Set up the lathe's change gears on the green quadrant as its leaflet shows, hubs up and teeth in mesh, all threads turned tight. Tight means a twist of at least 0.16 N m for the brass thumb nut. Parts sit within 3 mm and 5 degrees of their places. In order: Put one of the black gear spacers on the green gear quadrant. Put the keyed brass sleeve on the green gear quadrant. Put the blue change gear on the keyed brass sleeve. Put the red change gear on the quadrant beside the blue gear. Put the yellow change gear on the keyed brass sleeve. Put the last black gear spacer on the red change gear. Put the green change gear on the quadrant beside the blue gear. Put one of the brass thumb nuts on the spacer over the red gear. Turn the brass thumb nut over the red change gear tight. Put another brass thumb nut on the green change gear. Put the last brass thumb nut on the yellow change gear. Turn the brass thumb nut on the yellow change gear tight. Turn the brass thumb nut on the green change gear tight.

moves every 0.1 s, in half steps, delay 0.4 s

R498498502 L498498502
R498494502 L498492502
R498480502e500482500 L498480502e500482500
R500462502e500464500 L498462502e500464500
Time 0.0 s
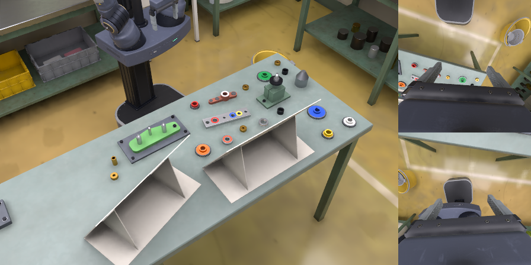C550 R460740612500600500431500427110e382676624 L521734653500600500569500572110e493676726

R500450502e500454500 L498450502e500454498
R498450502e500456500 L498450502e500456498
R498456500e500458500 L500458500e500458498
R498470500e502460498 L500470500e502460500
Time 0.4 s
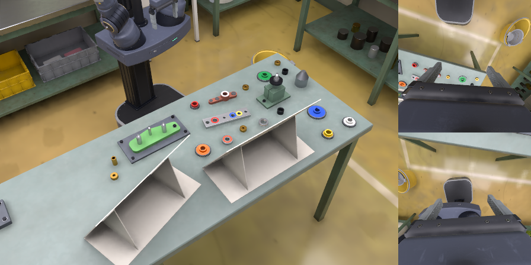C550 R460736612500600500431500427110e382673624 L521730653500600500569500572110e492673726

L498488502
hold
L498500502
hold
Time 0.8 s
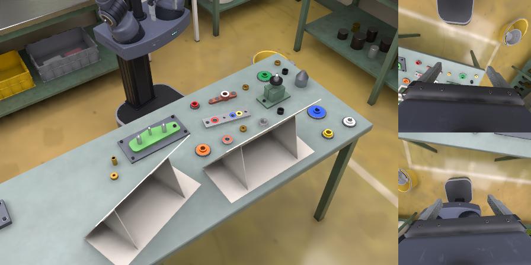C550 R460727612500600500431500427110e382664624 L521722653500600500569500572110e493664726

hold
B502500499
B508498493
R500498502 B518495484
B530492474
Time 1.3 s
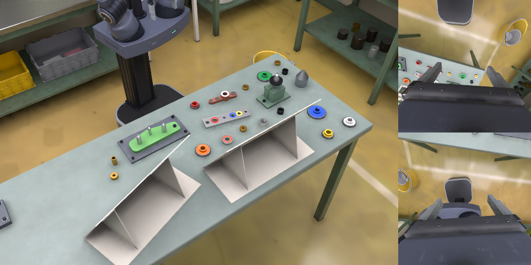C550 R460728612500600500431500427110e382663624 L521721653500600500569500572110e493663726

B540489466
B549486458
B556484452
B561482447
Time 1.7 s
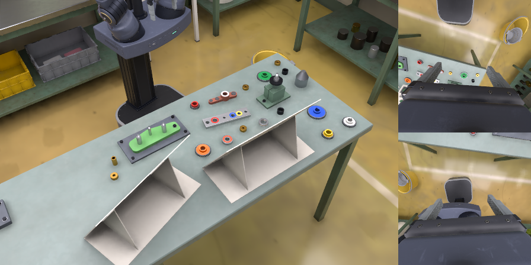C550 R459727607500600500429500430110e383663620 L522721646500600500571500570110e498663717

B565481443
B565481443
B564481444
B561482447
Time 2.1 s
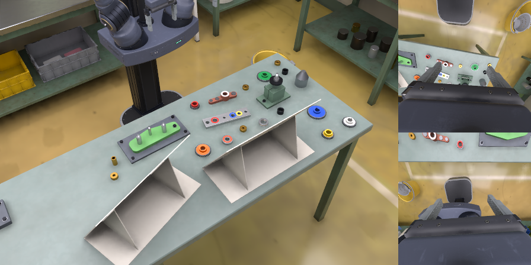C550 R459727583500600500421500439110e384663604 L525721614500600500580500561110e511663685

B556484451
B551486456
B543488463
B533491471
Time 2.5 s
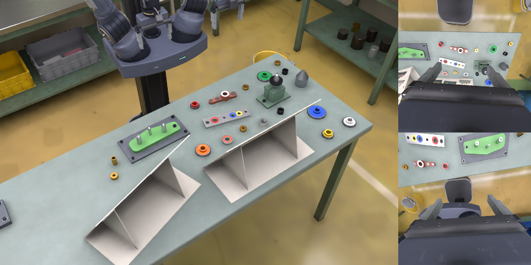C550 R453727552500600500412500453110e383663587 L524722572500600500588500547110e521663646

B521494481
B511497491
hold
hold
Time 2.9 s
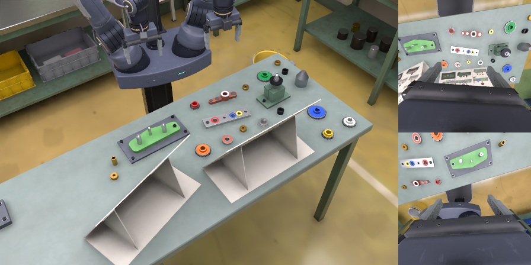C550 R445728531500600500407500464110e380663575 L518722541500600500593500536110e524663618

hold
hold
hold
hold
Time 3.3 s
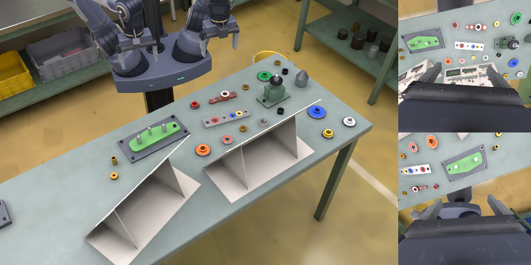C550 R443727528500600500406500466110e380663573 L516721536500600500594500533110e524663614

hold
R493512493500502500500 L512512503500498500500
R486528480500504500485 L526528505500494500490
R477546466500508500500 L542546506500492500500
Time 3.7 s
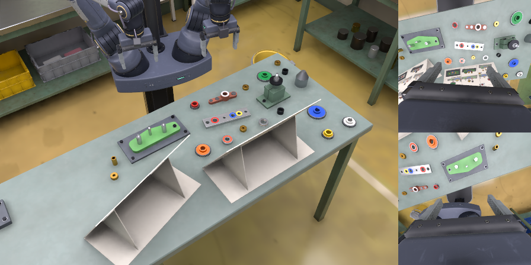C550 R443727527500600500406500466110e380663573 L516721536500600500594500533110e524663614

R470558455500510500465 L553560509500490500474
R462574444500512500500 L569576511500486500500
R456584435498514500469 L579586512500484500478
R457588433498516500500 L581590512498484500500
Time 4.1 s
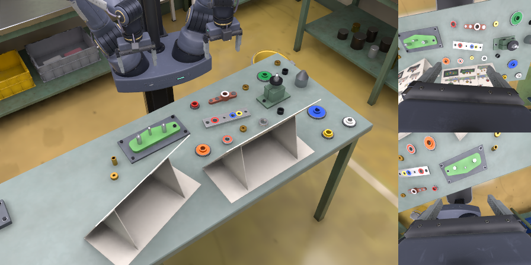C550 R441733523500600500405500469100e380663572 L521727536500600500593500537106e525664614

R455588431498516500477 L581590512498484500484
R455588431500516500500 L581590512500484500500
R455588431498516500500 L581590510500484498493
R455590431498516500500 L583590513500484498500
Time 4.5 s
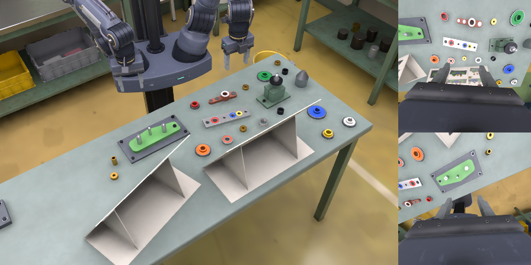C550 R432750510500600500402500479055e382665564 L537744538500600500589500546070e528665613

R455588433498514500500 L583588513498482498500
R457586433498514500500 L581588510498484500500
R457588433498516500500 L581590512498484500500
R464580442498514500500 L579588512500484500500
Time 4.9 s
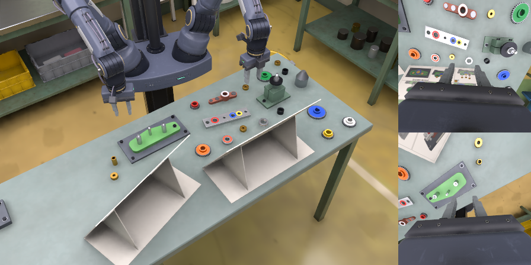C550 R423769495500600501400500490038e385670551 L554764540500600501583500556049e533668606

R469572453500512500500 L577588512500484498500
R479556468500508500500 L569582509498486498500
R488542483498506500500 L557572508498488498500
R493522493 L541558508498490500500
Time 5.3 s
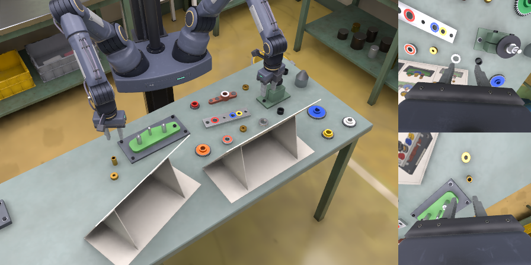C550 R414787482500600500400500501038e387680537 L571783542499600500575500566049e542676596

L524542504500492500500
L510522503
hold
hold
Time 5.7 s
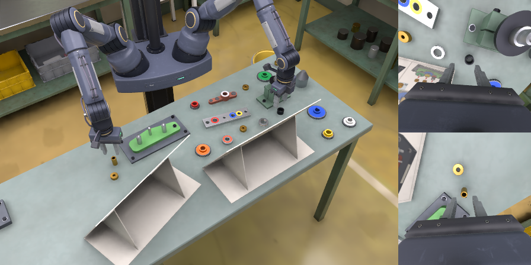C550 R411797477500600500400500505038e387686530 L584799543500600500569500572049e550686590

hold
hold
hold
R500498502 L496496502
hold
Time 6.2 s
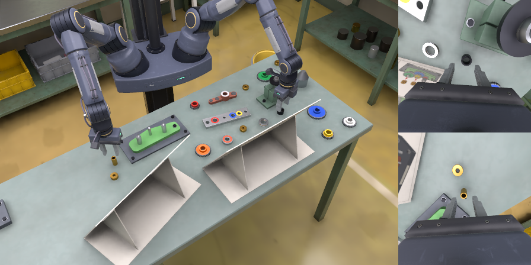C550 R411797477500600500400500505038e387685530 L585802543500600500568500574049e551689588

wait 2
R502512502 L497512510
R504526504 L494526519500498500500
R502540504 L494538517
R500544502 L497538508
R498536502 L500530502
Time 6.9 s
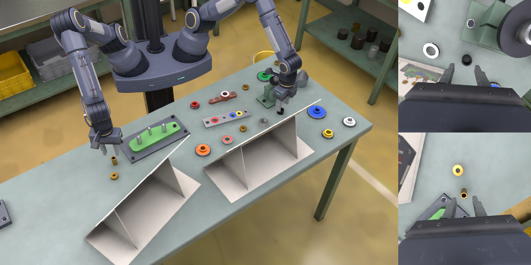C550 R411797477500600500400500505038e387686530 L585802544500600500568500574049e551688588

R498522502 L500518500
R498508502
R500502502 L498500502
hold
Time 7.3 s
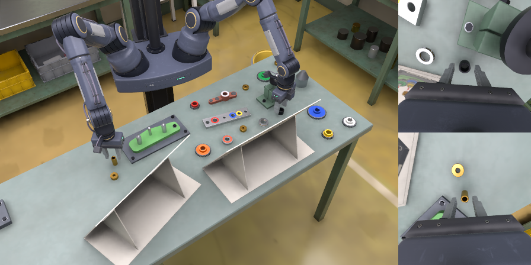C550 R412805477500600500400500505038e389690526 L584810546500600500567500574049e553692586

R500498502500500500462 L500500502498500500460
L500498502498500500460
L500498502500500500460
L498498502500500500460
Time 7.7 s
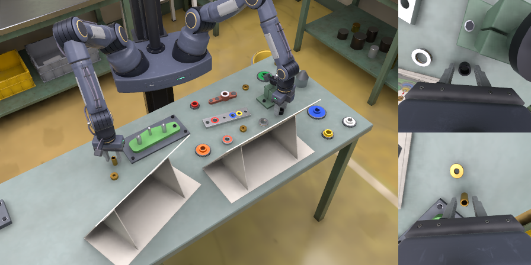C550 R411807477500600500400500505038e389691525 L584811546500600500567500574049e553693586

L498498502500500500470
hold
hold
hold
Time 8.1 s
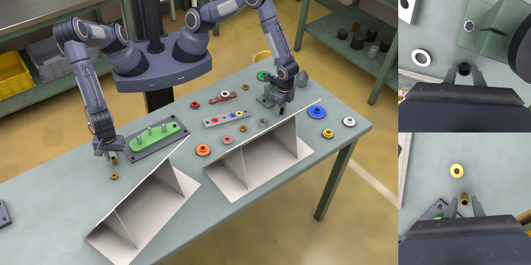C550 R412807477500600500400500505020e389691525 L584811546500600500567500574029e554692586

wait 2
R498482502500494500500e489496505 L498480500
R494462503500484500500 L494460497
R477444510500458500500 L477442486
R456440520500432500500 L455438471
R429444529500412500500 L427444450
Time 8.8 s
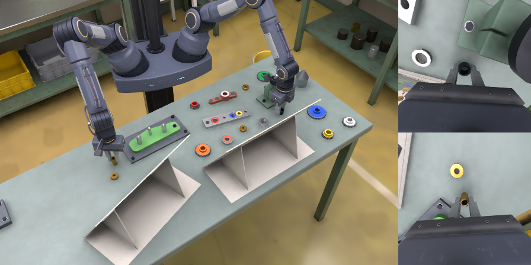C550 R412807477500600500400500505019e388690526 L584811546500600500567500574029e553692587

R408454537500400500500 L406458434
R404470538500402500500 L393474427
R414482535500414500500 L391482427
R437490528502436500500 L392488435
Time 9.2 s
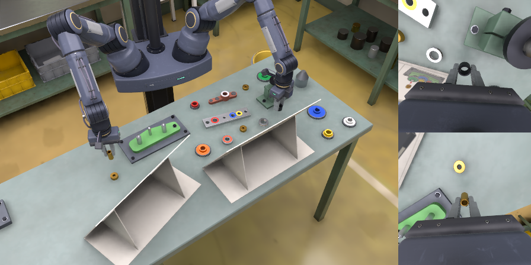C550 R406796480500600500405500469019e379684535 L578800541500600500567500574029e546684588

R456492522502454500500 L388488438
R477496512500476500500 L383488448
L382486456
L379486464
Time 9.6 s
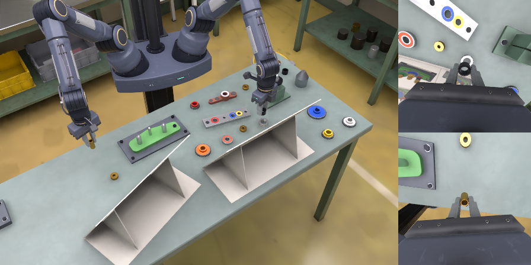C550 R387790487500600500443500418019e368681545 L556794526500600500567500574029e535682580

L376486469
L374488475e444498480
L375488479e444500480
L373486479e438502480
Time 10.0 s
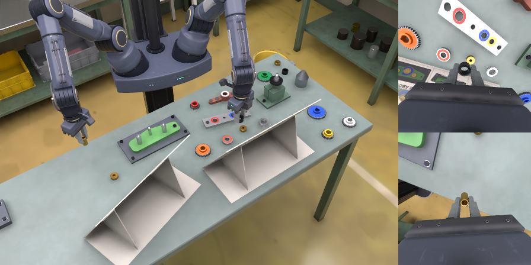C550 R383790489500600500457500410019e367680547 L531792516500600500567500574029e523680573

L373486479e434504479
R502498502500498500500 L371488479
L373486479
L375486479
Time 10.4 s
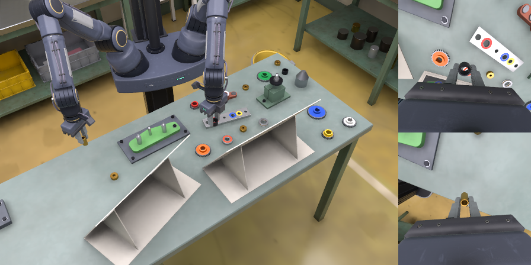C550 R383790489500600500456500410019e367680547 L504790510500600500567500574029e510680569

L373486479
L375488479
L377488479
L383490480
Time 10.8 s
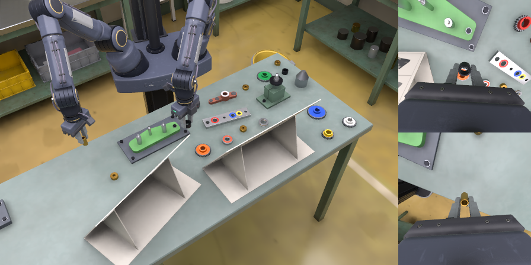C550 R383790489500600500457500410019e367680546 L477787506500600500567500574029e495682565

L395492483
L419498488
L441504492
L468514497
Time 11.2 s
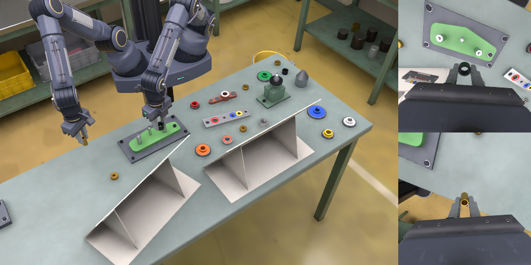C550 R383790489500600500457500410019e367680546 L451785501500600500567500574029e479689562

L490518499
L502514500
L502506502
hold
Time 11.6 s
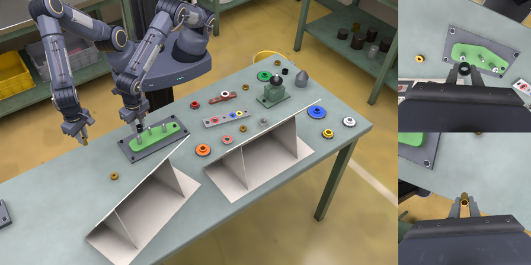C550 R383790489500600500457500410019e367680546 L434785498500600500567500574029e471695560

hold
hold
hold
hold
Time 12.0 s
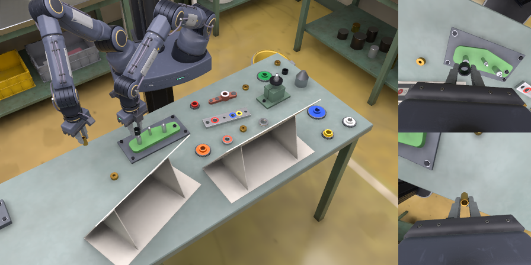C550 R383790489500600500457500410019e367680546 L434788498500600500567500574029e471696559

R502496504 L504498502
L506498505
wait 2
R502498502
hold
L500504504
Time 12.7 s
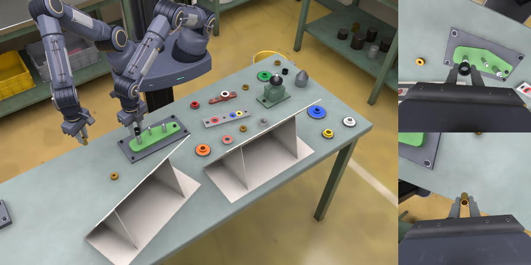C550 R383790489500600500457500410019e367680547 L434788498500600500567500574029e471695559

L499516506
L501524508
L501522506
L502516504
L502512502
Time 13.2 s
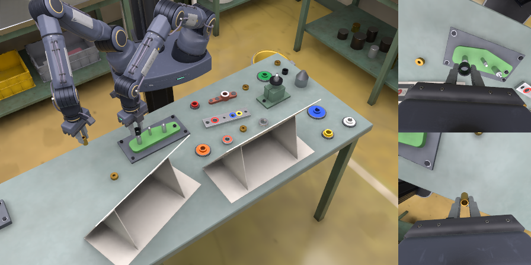C550 R383790489500600500457500410019e367680547 L434790498500600500567500574029e471696559

L502510502
L502508502
L502508502
L502508502
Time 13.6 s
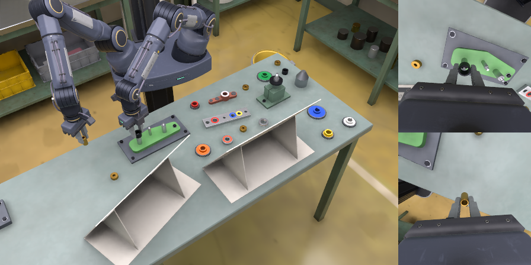C550 R383790489500600500457500410019e367680547 L434794499500600500567500574029e470697558

L502508504
hold
hold
hold
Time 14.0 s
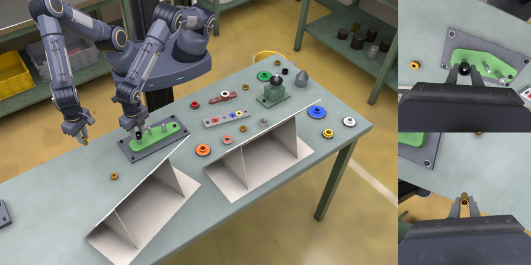C550 R383790489500600500457500410019e367680547 L434796499500600500567501574029e470699558

L502506504
L502516504
L502522504
L502524504
L502524504
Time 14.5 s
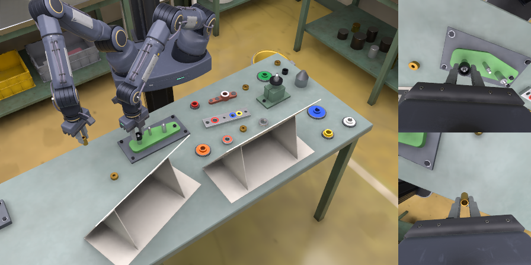C550 R383790489500600500457500410019e367680547 L434797499500600499567501574029e470699558

L502520504
L502514504
L502508504
hold
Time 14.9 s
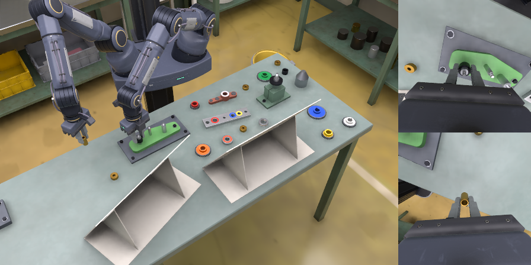C550 R383790489500600500457500410019e367680547 L434802499500600499567501574029e469701556

hold
hold
L502498504500500500516
hold
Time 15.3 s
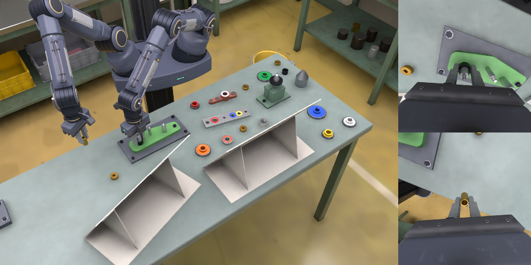C550 R383790489500600500457500410019e367680547 L434805499500600499567501574029e469703556

hold
hold
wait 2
L500488502
L502470502
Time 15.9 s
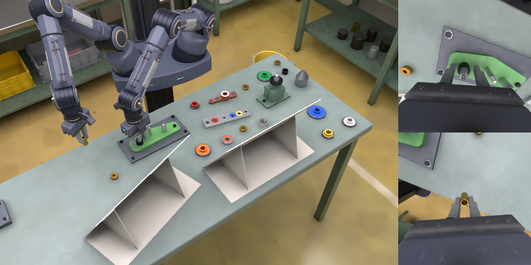C550 R383790489500600500457500410019e367680547 L434805499500600500567500574045e469703556

R509496509500498500500 L504444502
R522494520500494500500 L509422507500504500500
R541490532498488500500 L534422520500512500500
R560486546498482500500 L574446542500524500500
R578484560500476502500 L607472559500532500500
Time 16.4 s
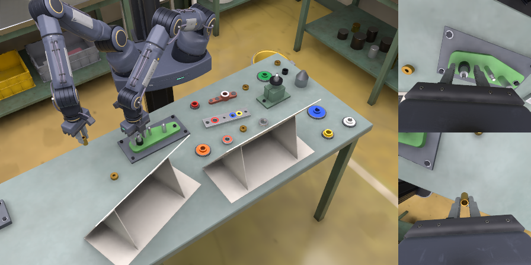C550 R383790489500600500457500410019e367680547 L434801499500600499567501574045e470699557

R591482570500472500500 L616492566500534500500e591444531
R599482572500470500500 L616502564500534500503
R601482571502468500500 L618506564502534500500
R609480559502468500500 L620506563502534498500
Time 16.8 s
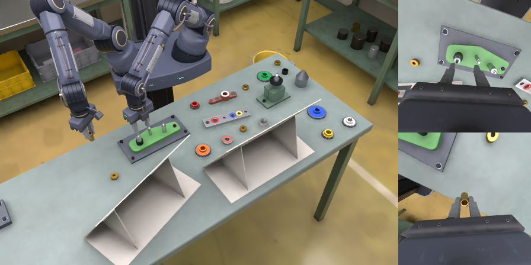C550 R393788496500600500467500406019e370676550 L445787504500600499575501566045e481686564

R616480542500468500500e529504473 L623508559500534498500
R615484520500470500500 L623508553500534500500
R605486495500474498500 L626508545500534500500
R588492483500478498500 L627506537500532498500
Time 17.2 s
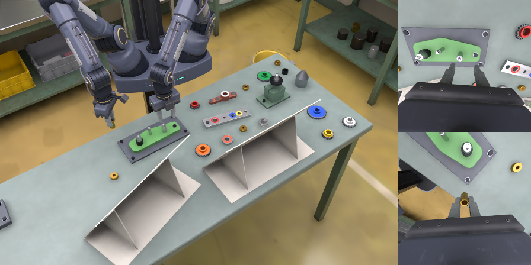C550 R414785510500600500489500401019e376672552 L470788517499600500589501545045e500677571

R568502483500482500500 L629506531500532498500
R545512489500486500500 L634506526502534500500
R521518494 L634508522502536500500
R504516500 L633508520500536498503
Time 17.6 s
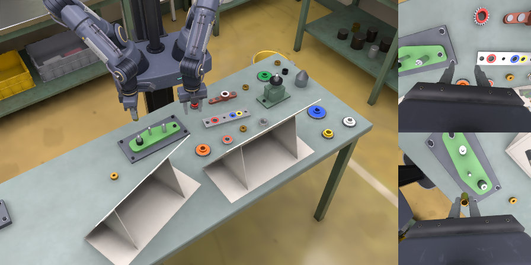C550 R437782512500600500509500400019e383676542 L496790527499600499598501521048e517674579

R498510502 L629506519498534498500
L631506519500534498500
L633506520500534500500
L635508520500534500500
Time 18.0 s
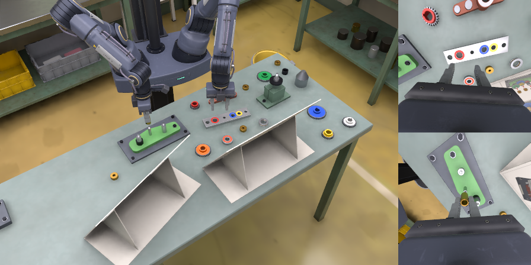C550 R445785510500600500517500401019e388679537 L524792532499600500600501496048e532676586

L633508520498534498500
L631508519500536498500
L633506520500536498500
L631506519500534500500
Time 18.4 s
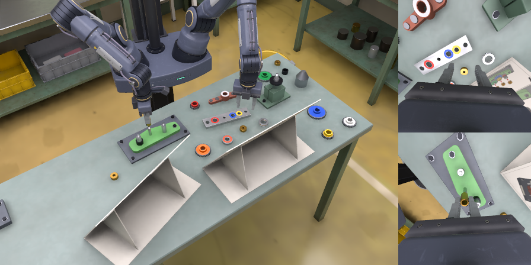C550 R444786510500600500517500401019e388679537 L552793535499600500596501472051e545681592

L633508520498534500500
L631508519498534498500
L629508519498534498500
L621510518500532498500
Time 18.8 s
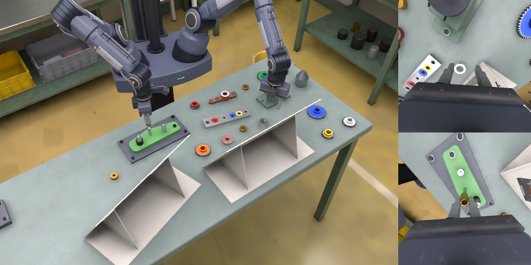C550 R445786510500600500517500401019e388679537 L580795539499600500586501449051e556689595

L607512515500530498500
L587516513500526498500
L559520508498518500500
L532516505498510500500
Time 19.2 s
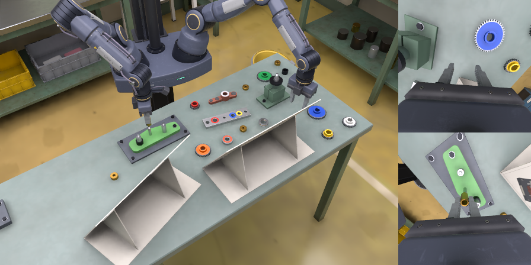C550 R445785510500600500517500401019e388679537 L608797542499600500571501430051e566702596

L512506503
L500500502500502498500
hold
hold
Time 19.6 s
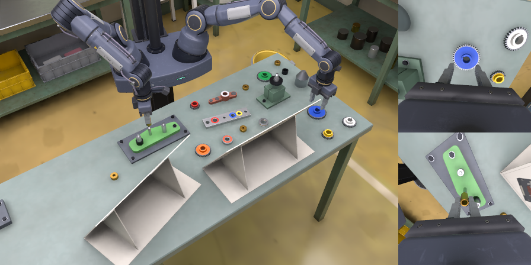C550 R445785510500600500517500401019e388679537 L624801544499600500559501419051e571715594

hold
L498496500
R494500499 L496496498
hold
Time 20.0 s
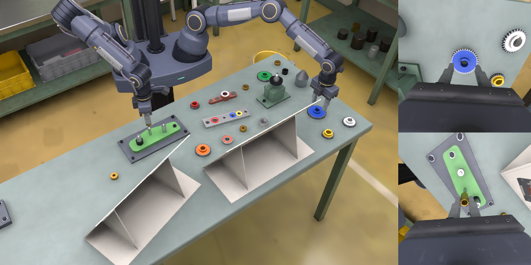C550 R445785510500600500517500401019e388679537 L625802545499600500558500418051e571715594

hold
L496498502
hold
hold
R498502502
